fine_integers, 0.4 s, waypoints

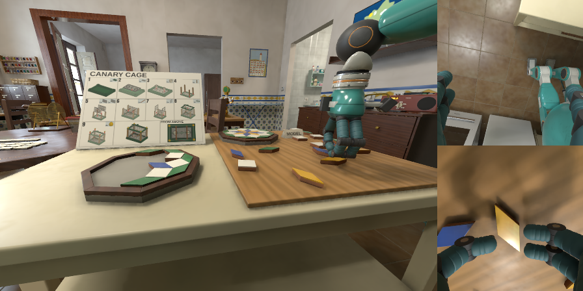R 428 -402 32, 1 0 -100, -82 57 0, 27, tips 0 -23 129, 12 22 130, -12 22 131. L 289 357 268, 0 0 -100, 0 -100 0, 126, tips 0 75 145, 12 -74 147, -12 -74 147. Base. Head -19 16. Camera 181 -30 155, 91 -31 -27, -32 -95 0
42790,-40238,3213,-14567,27732,-8,2722,0,-2258,12948,1152,2157,13037,-1151,2191,13085,28918,35657,26822,31371,5,-47,12610,0,7514,14544,1152,-7403,14656,-1151,-7403,14656,0,0,0,-3255,2775

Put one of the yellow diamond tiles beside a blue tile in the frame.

42900,-40246,1823,-14559,27746,-3,2716,0,-2305,12951,1151,2082,13021,-1151,2160,13073,28929,35653,26819,31371,6,-49,12610,0,7514,14544,1152,-7403,14656,-1152,-7403,14656,7,-2,3,-3227,2775
